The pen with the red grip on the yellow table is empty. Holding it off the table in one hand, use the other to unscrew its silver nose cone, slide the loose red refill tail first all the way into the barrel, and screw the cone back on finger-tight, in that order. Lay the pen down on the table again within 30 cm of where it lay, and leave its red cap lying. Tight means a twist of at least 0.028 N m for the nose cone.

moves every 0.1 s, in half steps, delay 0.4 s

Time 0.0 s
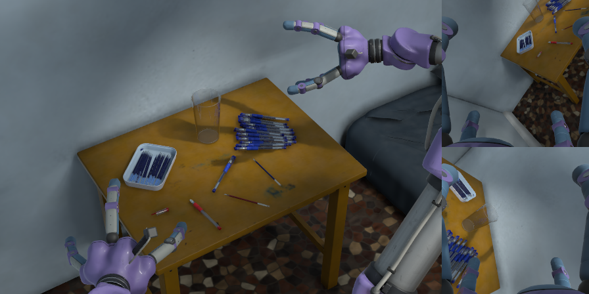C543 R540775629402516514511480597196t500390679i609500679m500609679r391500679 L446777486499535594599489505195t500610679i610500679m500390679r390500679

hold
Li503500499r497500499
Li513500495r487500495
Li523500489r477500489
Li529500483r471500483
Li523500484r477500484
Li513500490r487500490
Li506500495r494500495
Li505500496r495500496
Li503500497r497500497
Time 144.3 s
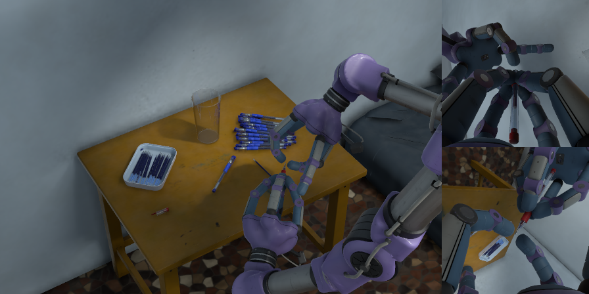C543 R529804562439573468423436504014t500483662i640500663m500516662r367500668 L527807550526470592505595529003t500511678i511500679m500488678r488500678

Rr493500494 Lt497479486
Lt497479486
R506494506 Lt497479486
R512488514 Lt497479486
R515484519 Lt497479486
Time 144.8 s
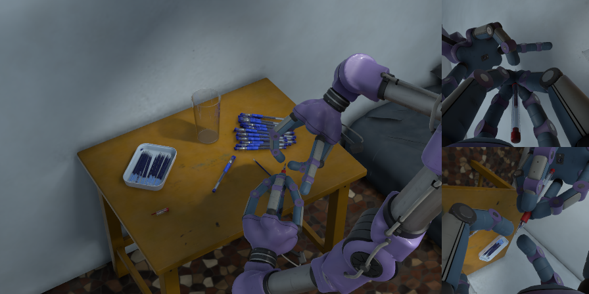C543 R529804562439573468423436504014t500483662i645500658m500517662r357500660 L527807550526470592505595529004t500511678i511500679m500488678r487501678

R513486520 Lt497479486
R509490513 Lt497479486
Lt497479486
Lt497479486
Lt497479486
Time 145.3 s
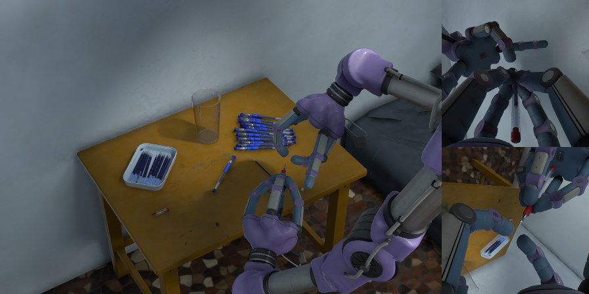C543 R532801565439572468423436504014t500483662i646500658m500517662r355500658 L527807550526470592505595529004t500511678i511500679m500488678r487501678

R498500501t500498500m500503500 Lt497479486
R501496506496510493500 Lt497479486m501527481
R506490511491520484500 Lt497479486
R507488512486526478500 Lt497479486
R506488515485528476500 Lt497479486
R506492515487528477500 Lt497479486
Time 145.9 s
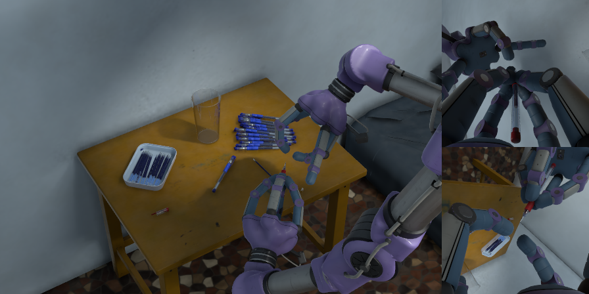C543 R532800566439573469423437504016t500482662i646500658m500518662r355500658 L527807550526470592505595529004t500511678i511500679m500488678r487501678

R506494515488528479500 Lt497479486
R508498514488528479500 Lt497479486
R506502515488530479500 Lt497479485r529500479
R505504513488530479500 Lt497479485
R505506513488530479500 Lt497479486
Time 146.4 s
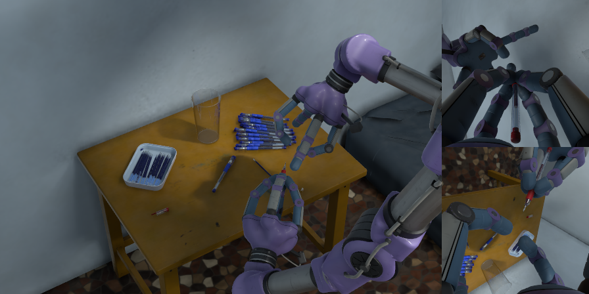C543 R534798570448581474416457534019t500481662i646500658m500520662r355500658 L527807550526470592505595529004t500511678i511500679m500488678r487501678

R508510514488530479500 Lt497479486
R508516514489530481500 Lt497479486
R507522517492532482500 Lt497479486
R506524515492532482500 Lt497479486
R507524512492532482500 Lt497479486
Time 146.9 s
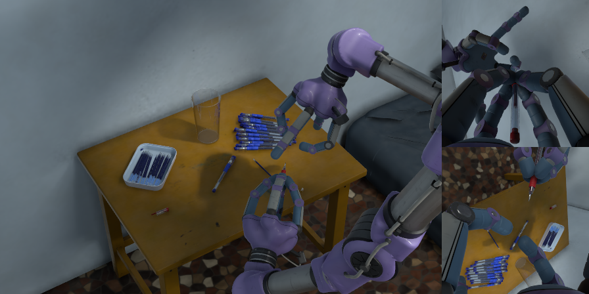C543 R536800574457588478423478560019t500481662i646500658m500520663r355500658 L527807550526470592505595529004t500511678i511500679m500488678r487500678

R508526514492532482500 Lt497479486
R508532514494532481500 Lt497479486
R506538515495534482500 Lt497479486
R505538513496534484500 Lt497479486
R508540514498534483500 Lt497479486
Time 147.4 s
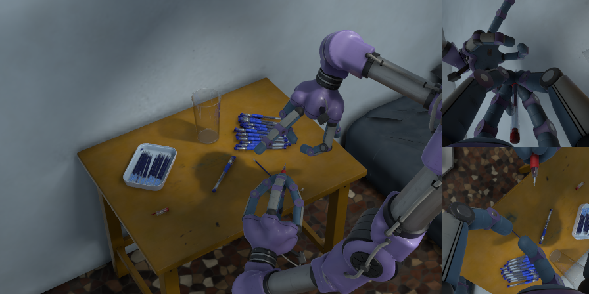C543 R538805578466592482440494580019t500481662i646500658m500520663r355500658 L527807550526470592505595529004t500511678i511500679m500488678r487500678

R508544514498534483500 Lt497479486
R506550515499534485500 Lt497479486
R506552515501534486500 Lt497479486
R508554514503534485500 Lt497479486m500527481
R507556512503534485500 Lt497479486
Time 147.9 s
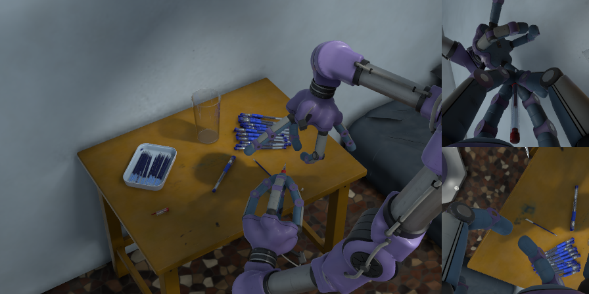C543 R541817582478597487472507596019t500481662i646500658m500520663r355500658 L527807550526470592505595529004t500511678i511500679m500488678r487500678

R506560515504534486500 Lt497479486
R508566514504534486500 Lt497479486
R508568514506534485500 Lt497479486
R505568513506534485500 Lt497479486
R504564511508534486500 Lt497479486
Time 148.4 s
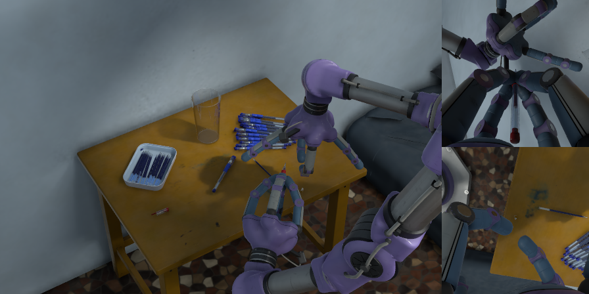C543 R543832586489599493504507600019t500481662i646500658m500520663r355500658 L527807550526470592505595529004t500511678i511500679m500488678r487500678

R505544509507522492500 Lt497479486
R502516504504508498500 Lt497479486r530501479
Lt497479486
R499500498 Lt497479486
Lt497479486
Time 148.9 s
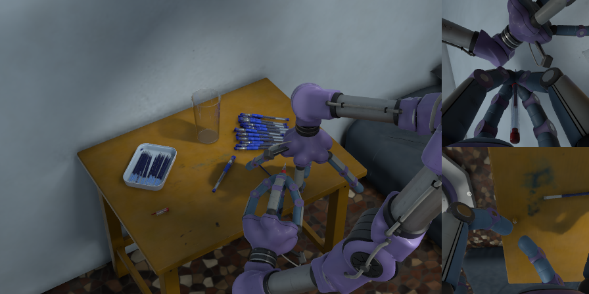C543 R545849590500600500533500594019t500481662i646500658m500520663r355500658 L527807550526470592505595529004t500511678i511500679m500488678r487500678

R500510500 Lt497479486
R501520502 Lt497479486
R501526502 Lt497479486
R502526499 Lt497479486
R502518499 Lt497479486
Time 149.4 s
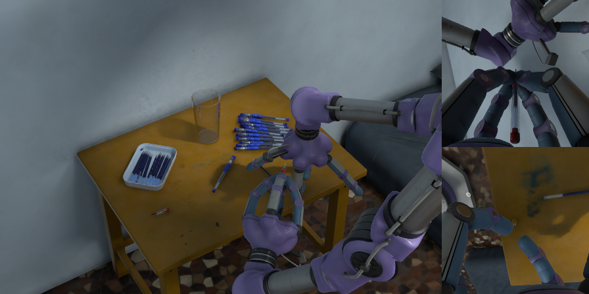C543 R545849590500600501534500594019t500481662i646500658m500520663r355500658 L527807550526470592505595529004t500511678i511500679m500488678r487500678

Lt497479486
Lt497479486
Lt497479486
Lt496479486
R500502500 Lt496479486
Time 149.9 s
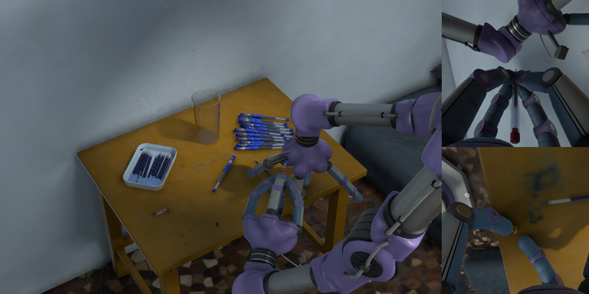C543 R545855590500600501534500594019t500481662i646500658m500520663r355500658 L527807550526470592505595529004t500511678i511500679m500488678r487500678

R499504498 Lt496479486
R498506501 Lt496479486
Lt496479486
R500504500 Lt496479486
Lt496479486
Lt496479486
Lt496479486
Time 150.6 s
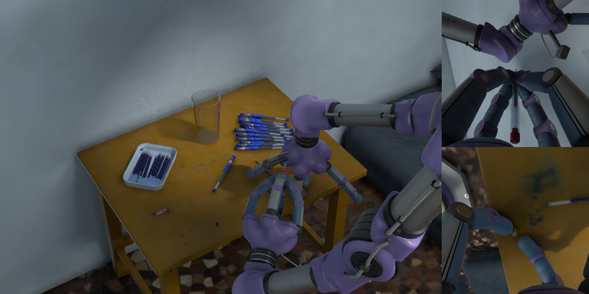C543 R545856590500600501534500594019t500481662i646500658m500520663r355500658 L527807550526470592505595529004t500511678i511500679m500488678r487500678

Lt496479486
R502498499 Lt496479486
Lt496479486
R501500497 Lt496479486
Lt496479486
Lt496479486
